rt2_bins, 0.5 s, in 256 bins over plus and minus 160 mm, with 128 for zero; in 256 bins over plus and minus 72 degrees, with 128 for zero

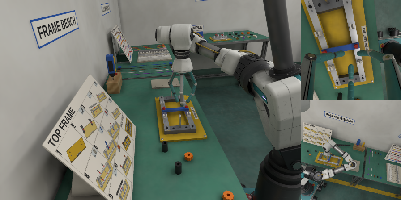R 403 -163 74, 0 0 -100, -81 59 0, 38, tips 0 -25 199, 22 13 199, -22 13 199. Base. Camera 447 649 510, 11 -88 -46, -99 -8 -7

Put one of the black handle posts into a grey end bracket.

0 172 180 138 128 128 161 200 128 128 128 128 128 128 128 128 128 128 128 128
